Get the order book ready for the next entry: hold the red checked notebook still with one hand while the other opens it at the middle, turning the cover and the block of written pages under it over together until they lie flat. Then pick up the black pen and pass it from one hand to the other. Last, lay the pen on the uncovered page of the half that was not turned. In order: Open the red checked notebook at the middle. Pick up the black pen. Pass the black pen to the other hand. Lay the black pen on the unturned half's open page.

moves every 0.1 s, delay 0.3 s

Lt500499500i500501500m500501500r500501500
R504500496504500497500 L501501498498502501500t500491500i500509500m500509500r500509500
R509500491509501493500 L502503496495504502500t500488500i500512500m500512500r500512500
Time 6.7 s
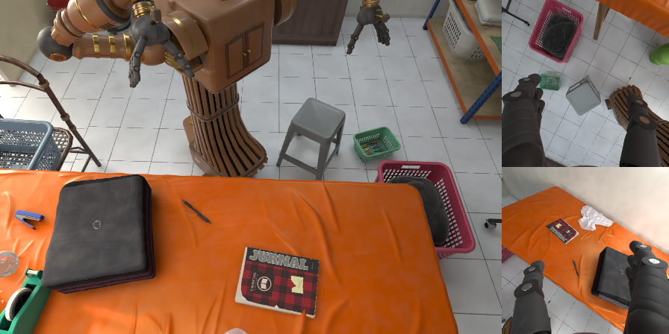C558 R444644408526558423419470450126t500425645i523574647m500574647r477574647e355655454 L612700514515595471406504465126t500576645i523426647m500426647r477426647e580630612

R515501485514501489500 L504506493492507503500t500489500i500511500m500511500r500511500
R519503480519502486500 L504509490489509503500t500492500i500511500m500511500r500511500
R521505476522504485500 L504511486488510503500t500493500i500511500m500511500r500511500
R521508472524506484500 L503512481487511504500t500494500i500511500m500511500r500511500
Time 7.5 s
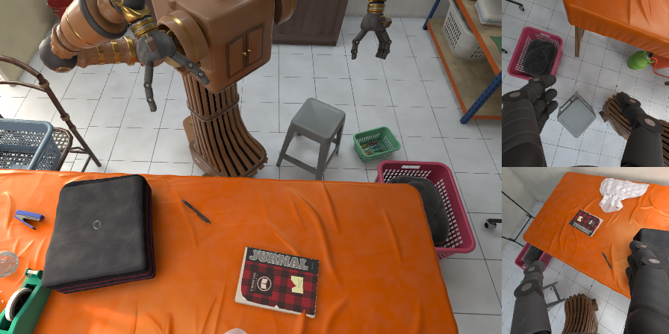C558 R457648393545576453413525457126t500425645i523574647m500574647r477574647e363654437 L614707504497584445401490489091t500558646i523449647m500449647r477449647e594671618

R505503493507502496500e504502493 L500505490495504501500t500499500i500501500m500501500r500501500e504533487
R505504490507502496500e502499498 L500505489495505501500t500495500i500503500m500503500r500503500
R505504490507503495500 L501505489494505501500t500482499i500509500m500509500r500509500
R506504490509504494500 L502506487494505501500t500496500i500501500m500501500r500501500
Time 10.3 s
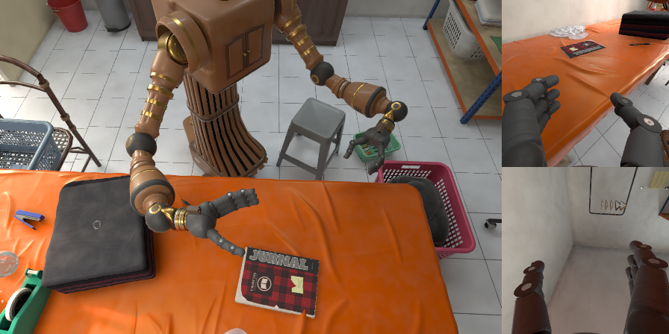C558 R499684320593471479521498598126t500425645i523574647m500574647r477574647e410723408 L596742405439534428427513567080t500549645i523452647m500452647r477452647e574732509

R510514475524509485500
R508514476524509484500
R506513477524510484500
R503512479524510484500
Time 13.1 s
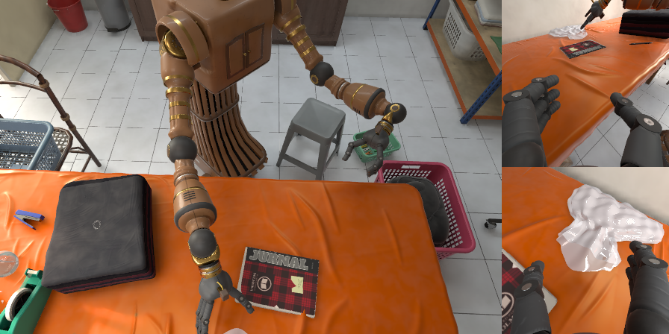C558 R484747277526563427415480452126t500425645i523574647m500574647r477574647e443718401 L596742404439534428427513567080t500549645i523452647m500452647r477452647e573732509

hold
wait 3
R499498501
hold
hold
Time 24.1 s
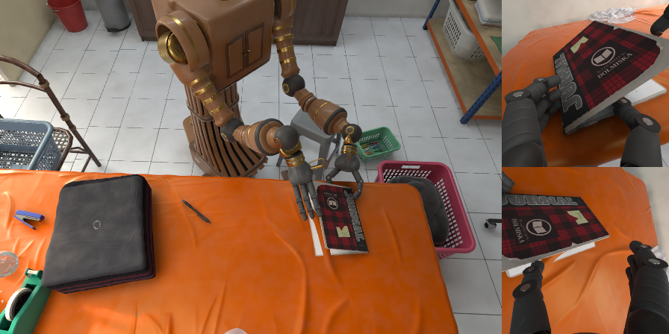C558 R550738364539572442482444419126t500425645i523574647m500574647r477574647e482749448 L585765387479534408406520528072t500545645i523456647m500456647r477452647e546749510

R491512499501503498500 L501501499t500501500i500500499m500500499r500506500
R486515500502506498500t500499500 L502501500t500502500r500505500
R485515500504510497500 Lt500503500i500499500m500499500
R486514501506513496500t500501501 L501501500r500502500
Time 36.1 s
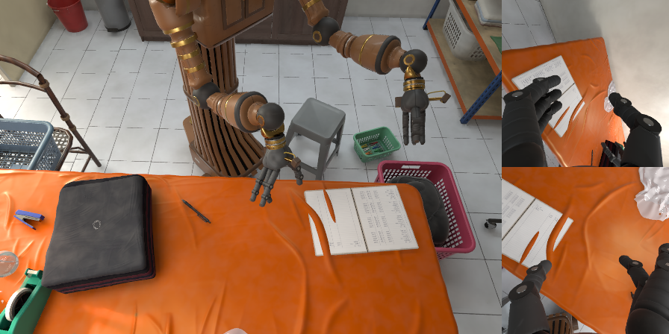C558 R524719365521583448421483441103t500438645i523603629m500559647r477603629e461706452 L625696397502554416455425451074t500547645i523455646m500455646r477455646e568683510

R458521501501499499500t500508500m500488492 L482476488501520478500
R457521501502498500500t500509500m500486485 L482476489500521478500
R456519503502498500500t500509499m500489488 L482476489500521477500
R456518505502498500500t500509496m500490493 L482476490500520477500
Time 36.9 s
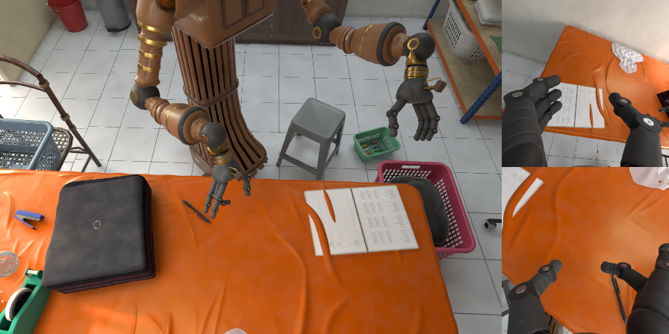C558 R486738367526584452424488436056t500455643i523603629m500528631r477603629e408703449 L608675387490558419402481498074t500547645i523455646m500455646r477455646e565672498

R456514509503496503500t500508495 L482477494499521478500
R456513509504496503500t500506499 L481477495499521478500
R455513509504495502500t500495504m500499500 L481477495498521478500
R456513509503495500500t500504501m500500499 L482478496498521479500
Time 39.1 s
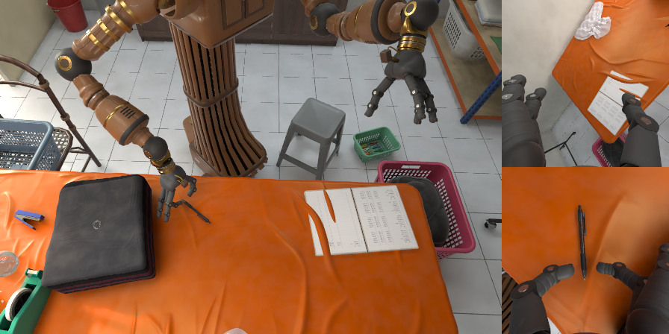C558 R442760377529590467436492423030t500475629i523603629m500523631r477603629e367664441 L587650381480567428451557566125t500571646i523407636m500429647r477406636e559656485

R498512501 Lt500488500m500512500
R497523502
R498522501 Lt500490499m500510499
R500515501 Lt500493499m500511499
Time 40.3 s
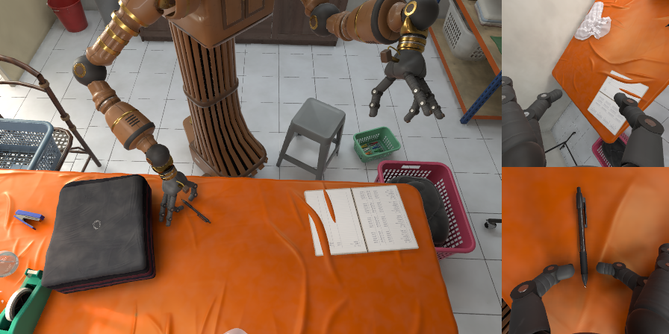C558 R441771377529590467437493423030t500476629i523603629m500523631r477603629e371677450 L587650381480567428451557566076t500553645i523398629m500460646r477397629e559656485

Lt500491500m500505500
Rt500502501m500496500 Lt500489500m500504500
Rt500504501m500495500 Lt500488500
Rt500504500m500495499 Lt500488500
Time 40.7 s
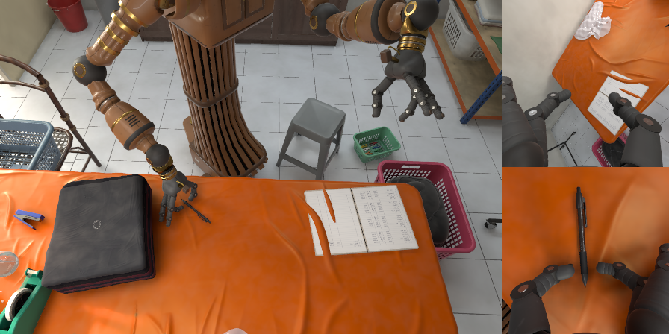C558 R441771377529590467437493423030t500476629i523603629m500523631r477603629e371677450 L587650381480567428451557566052t500543645i523398629m500473647r477397629e559656485

Rt500504500m500495500 Lt500498500m500504499
Rt500503500m500495500 Lt500489497i500503503m500520493r500502502
Rt500503500m500495500 Lt500495500i500499500m500500501r500501500
Rt500503500m500495500 Lt500488498i500502502m500511497r500502501
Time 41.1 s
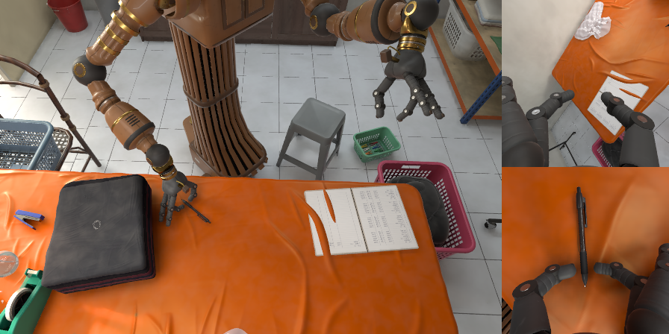C558 R441771377529590467437493423022t500479629i523603629m500518631r477603629e371677450 L587650381480567428451557566038t500531645i523398629m500476646r477397629e559656485

Rt500504500m500495500 Lt500499501i500499499m500490503r500498498
Rt500504500m500495500 Lr500498498
Rt500504500m500495500
Rt500504500m500495500 Li500498498r500496496
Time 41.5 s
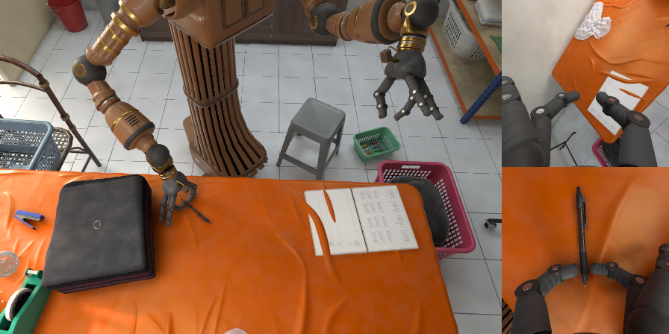C558 R441771377529590467437493423013t500482629i523603629m500512631r477603629e371677450 L587650381480567428451557566020t500523644i523399631m500486644r477402633e559656485

Rt500504500m500498500 Lr500496496
Rt500501499i500499501m500497498r500499501
Rt500502497i500496504m500494495r500495504
Rt500503497i500494505m500491494r500494505
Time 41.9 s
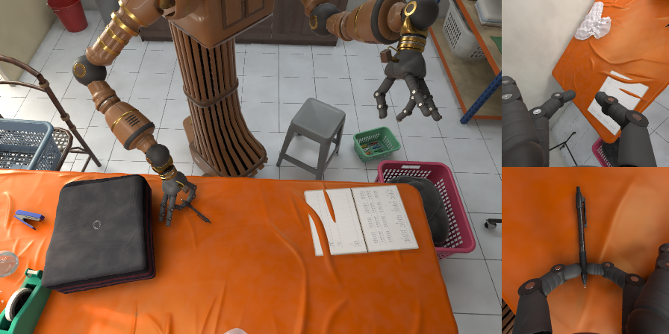C558 R441771377529590467437492423005t500485629i523603629m500508631r477603629e371677450 L587650381480567428451557566030t500525645i523399631m500477646r477402633e559656485

Rt500502498i500494505m500495497r500494505 Lr500496496
Rt500502499i500494505m500496498r500494505
Ri500494505m500495497r500494505
Rt500503498i500493505m500494496r500494505
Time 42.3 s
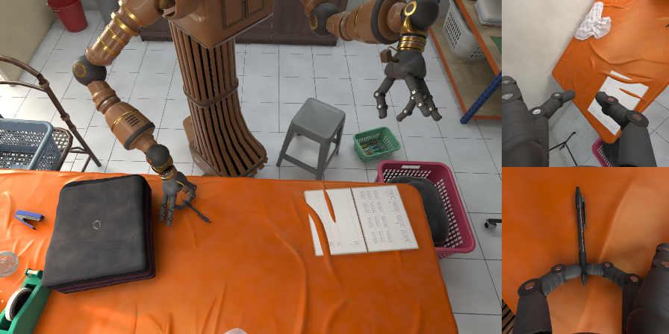C558 R441771377529590467437492423005t500485629i523600632m500508630r477600632e371677450 L587650381480567428451557566031t500525645i523399631m500476647r477402633e559656485

R500499500t500504498i500495503m500493496r500494505 Lr500494494
R498490498t500505497i500497502m500492495
R497477496499500500500t500504498i500496503m500493496r500493505 L500500499r500496496
R507465494499498501500t500502499i500495503m500496498r500494504 L500501499r500496496
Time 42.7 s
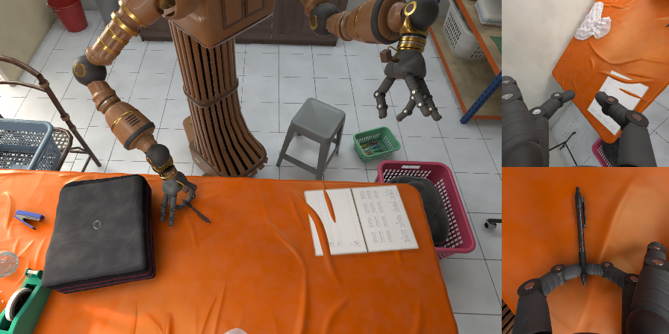C558 R441771377529590467436492423005t500485629i523591639m500508630r477598633e371677450 L587650381480567428451557566031t500525645i523399631m500476647r477402633e559656485

R522458494500496502500i500499500r500498501 L499501499
R537461492500492504500i500503498r500498501 L500501498r500496496
R547468490500489504500i500502499 L500502498
R551472489500488503500i500499500r500498501 L500502499
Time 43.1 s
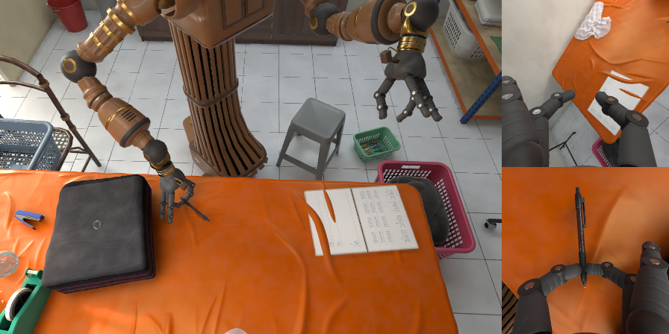C558 R442761375529590466437491423005t500485629i523587641m500508630r477590639e368666443 L587650381480567428451557566031t500525645i523399631m500476647r477402633e559655485

R551473489501487502500i500501499r500498501 L500501499
R550472489501487501500i500501499 L499501498r500496496
R550472490500488500500i500499500r500499501 L499501498
R550472491500488499500 L500501499
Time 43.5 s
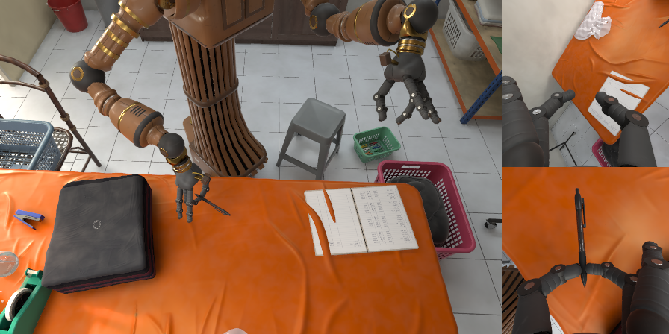C558 R461746371529591470450488414005t500485629i523588641m500508631r477588640e377676439 L586651380480567428451557566031t500525645i523399631m500476647r477402633e559655485

R550471491501488499500 L500501499
R549469491501488498500r500501499 L500501499r500494494
R549469492500488498500 L499501499
R548469493500488498500 L499501498r500496496
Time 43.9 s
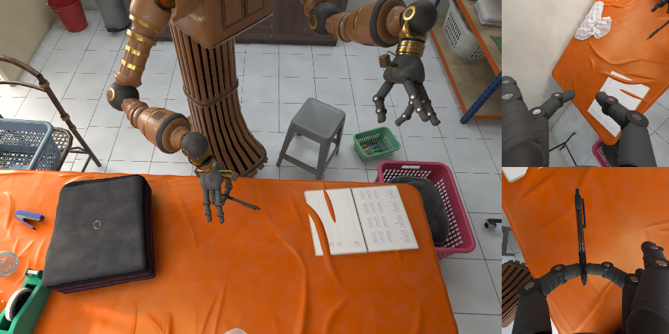C558 R486732365534591479470489405005t500485629i523586641m500508631r477587641e406694433 L586652379480567428451557566031t500525645i523399631m500476647r477402633e559655485

R547467494500488498500r500499500 L499501498r500496496
R547466494500487498500 L499501499
R547467494500487498500 L499501499r500496496
R547466495499487497500 L500501499
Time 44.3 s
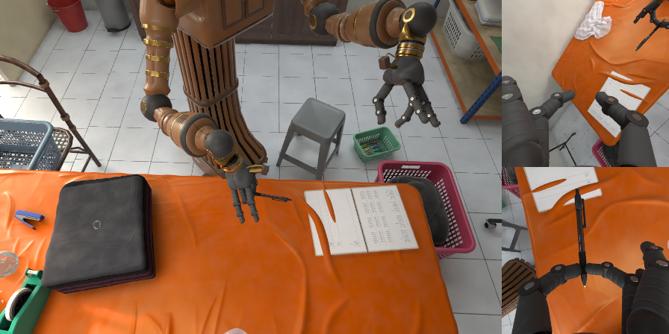C558 R508719362540590487488491401005t500485629i523586641m500508631r477587640e432696427 L586652378480567428451557566031t500525645i523399631m500476647r477401633e559655485

R547465496499486497500 L499501499
R546465497499486498500 L499501499
R545464498498486498500 L499501498r500496496
R544462500497486498500
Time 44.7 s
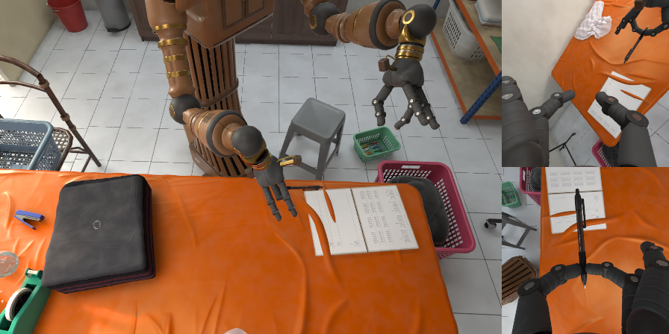C558 R527706359545589494506490401005t500485629i523586641m500508631r477586641e451690422 L586653378480567428451557566031t500525645i523399631m500476647r477402633e558655485

R544461501497486499500 L499501499
R544460502496485499500 L499501499
R542460502495485499500 L499501499r500496496
R538462503495487500500i500498501m500495497r500499501 L499501499
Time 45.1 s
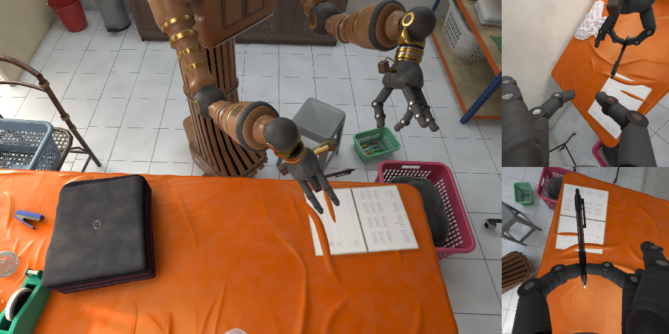C558 R547690358548588502528487405005t500485629i523586641m500508631r477586641e472676417 L586654377480567428451557566031t500525645i523399631m500476647r477402633e558654484

R534465505494488501500t500503498i500496502m500494496r500496502 L499501499
R526472506495490501500t500504498i500495503m500493496r500494503
R517479505496493500500i500495503m500492495r500494503 L499499500r500496496
R508488503497496500500t500503499i500496502m500495497
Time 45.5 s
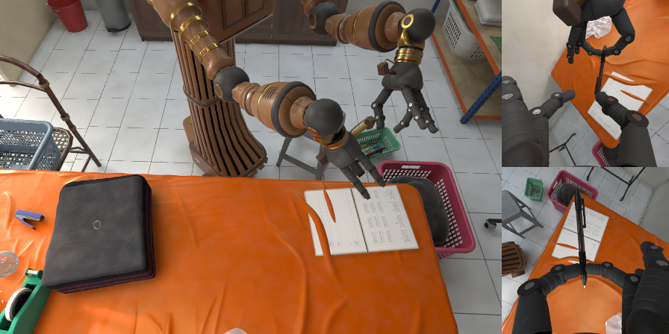C558 R568671359546588508551481416005t500485629i523585641m500508630r477586641e492650415 L585655376480567428451557566031t500525645i523399631m500476647r477402633e558654484

R502496501499499500500t500502499i500499500m500496498r500500501
Ri500503499r500503498
Ri500505498r500504498 Lr500496496
Ri500504498r500504498 L500501499
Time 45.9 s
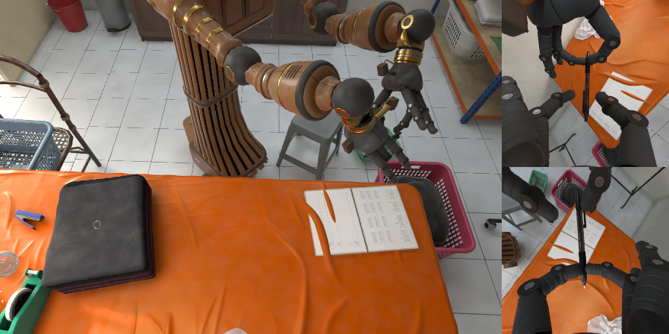C558 R574663361544589508559478422005t500485629i523580644m500507630r477580644e495642415 L585655376480567428451557566031t500525645i523399631m500476647r477403634e558654484

L498506494
L496512487500499501500
Ri500502499r500501499 L495513486
L496510489r500496497
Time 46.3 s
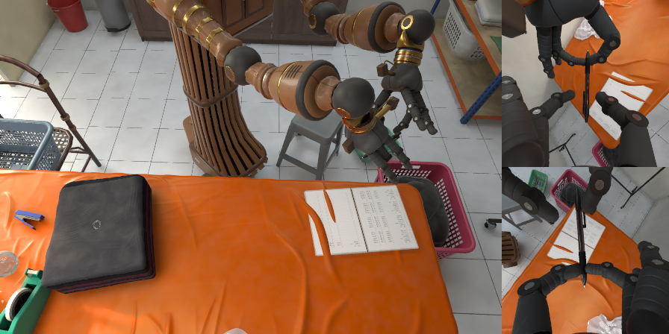C558 R575663360545589508558478422005t500485629i523584642m500508631r477584642e495642415 L585655375480567428451557566031t500525645i523399631m500476647r477403634e558653484

L498506493
L500503496
L500501499r500496496
hold
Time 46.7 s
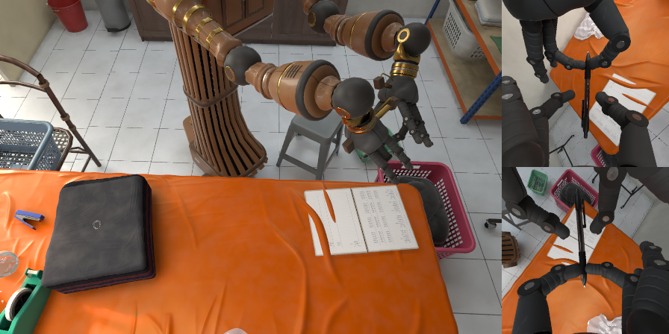C558 R574663360545589508558478422005t500485629i523586641m500508631r477585641e495643415 L583660370480567428450556566031t500525645i523399631m500476647r477403634e557651483

Lr500496497
Lr500498498
Lt500497500i500498498m500503500r500497497
Lt500495500m500505500
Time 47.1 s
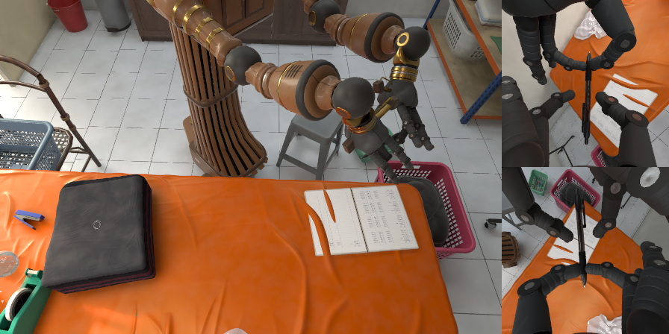C558 R575663361545589508558478422005t500485629i523586641m500508631r477586641e495643415 L584661369480566428450556566031t500525645i523399631m500476647r477401632e557651483

Lm500505500
Lt500495500i500498498m500505500
Lt500495500m500505500
Lm500505500
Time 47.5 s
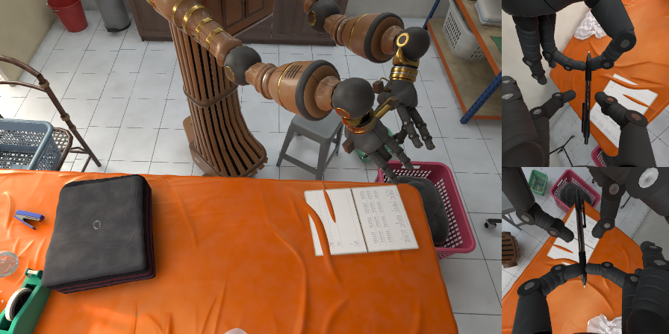C558 R574663360545589508558478422005t500485629i523586641m500508631r477586641e495643415 L583661369480566428450556566027t500523645i523399631m500479647r477398630e557651483

Lt500496500m500505500
Lt500496500m500505500
Lt500495500m500505500
Lt500495500m500505500
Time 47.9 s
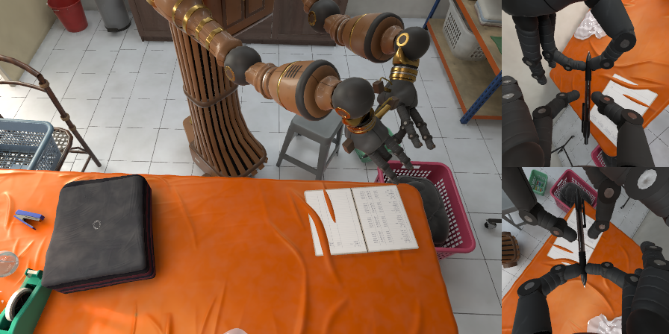C558 R574663360545589508558478422005t500485629i523586641m500508631r477586641e495643415 L583661369480566428450556566016t500518645i523400631m500484647r477397629e557651483

Lt500495500m500505500
Lt500499500m500503499
Lt500496498i500499499m500508496r500502502
Lt500492496i500502502m500513493r500506505
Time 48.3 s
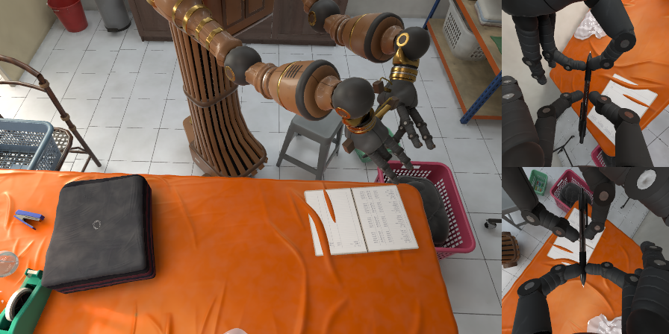C558 R574663360545589508558478422004t500485629i523586641m500507630r477586641e495643415 L583661369480566428450556566007t500514645i523400631m500490647r477397629e557651483

Lt500490495i500506504m500514493
Lt500490496i500507505m500514494r500506505
Li500506505r500506505
Li500507504r500507505
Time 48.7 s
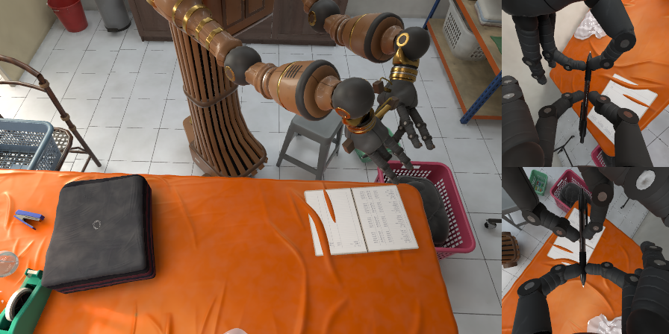C558 R574663360545589508558478422004t500485629i523586641m500507630r477586641e495643415 L583661369480566428450556566004t500513645i523401633m500491646r477399631e557651483

Li500507504r500507505
Li500507504r500507504
Li500507504r500507504
Li500507504r500506503
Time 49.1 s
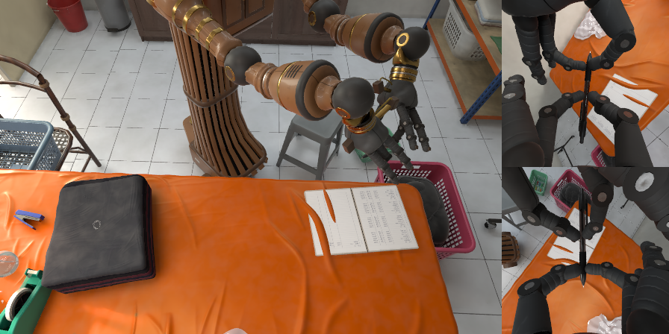C558 R575663360545589508558478422004t500485629i523586641m500507630r477586641e495643415 L583661369480566428450556566003t500512645i523409638m500492646r477407637e557651483

L499499501r500506503
hold
Lr500505502
hold
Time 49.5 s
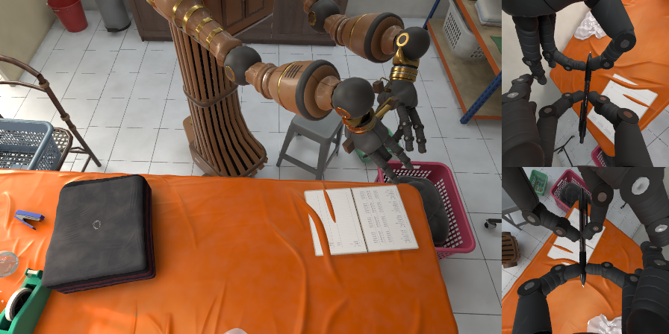C558 R575663360545589508558478422004t500485629i523586641m500507630r477586641e495643415 L583661369480566428450556566003t500512645i523418643m500492646r477415642e557651483

hold
Rm500497499
Rt500501500m500499500
Rt500498500m500501500
Rt500497500m500503500
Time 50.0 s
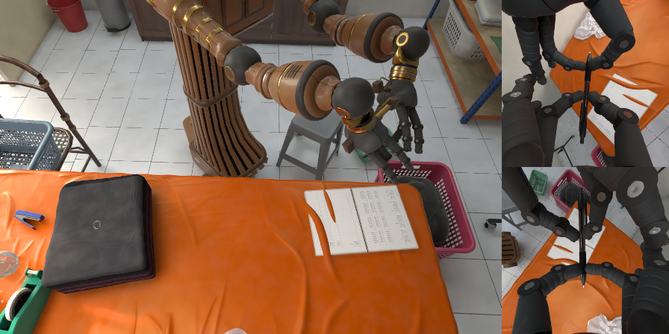C558 R574663360545589508558478422004t500485629i523586641m500507630r477586641e495643415 L583661369480566428450556566003t500512645i523420645m500492646r477422645e557651483

Rt500495500m500505500
Rt500493500i500504498m500510500r500504498
Rt500486501i500510494m500517500r500510494
Rt500483504i500512492m500523504r500512492
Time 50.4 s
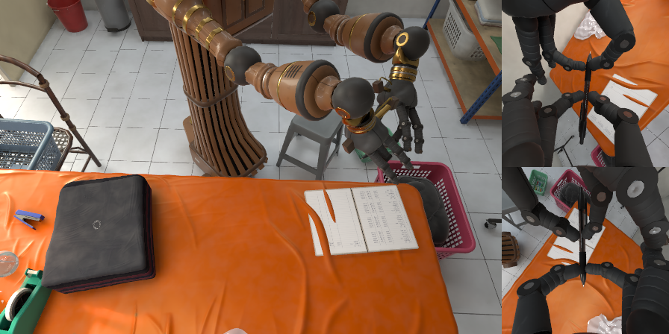C558 R574663360545589508558478422006t500484629i523586641m500508631r477586641e495643415 L583661369480566428450556566003t500512645i523420645m500492646r477422645e557651483

Rt500481512i500509493m500526516r500511492
Rt500473515m500526515r500507494
Rt500471511i500504496m500523509r500504496
Rt500469505m500526502r500502498
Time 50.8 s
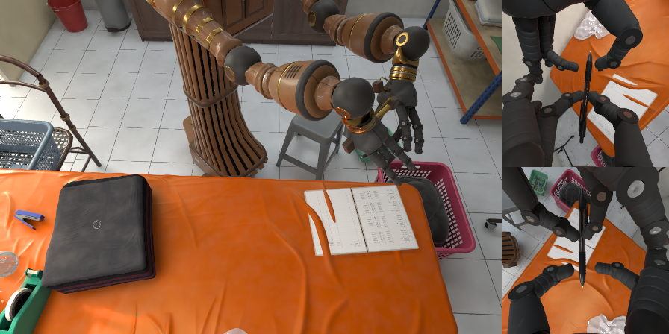C558 R574663360545589508558478422035t500472630i523595636m500525632r477594636e495643415 L583661369480566428450556566003t500512645i523420645m500492646r477422645e557651483

Rt500479502m500524500r500504496
Rt500485500i500505496r500504496
hold
Ri500503498
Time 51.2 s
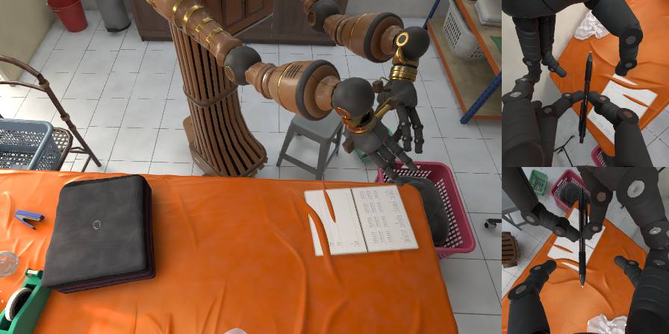C558 R574663360545589508558478422100t500440645i523598634m500557647r477599633e495643415 L583661369480566428450556566003t500512645i523420645m500492646r477422645e557651483

Ri500503497
hold
Rr500504496
Rt500499500
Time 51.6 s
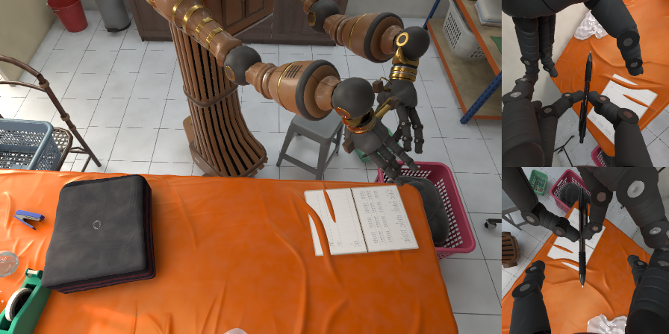C558 R574663360545589508558478422126t500425645i523601631m500574646r477598633e495643415 L583661369480566428450556566003t500512645i523420645m500492646r477422645e557651483

R498498500
R496494499
R490483496500501500500r500504496
R482467491500504500500
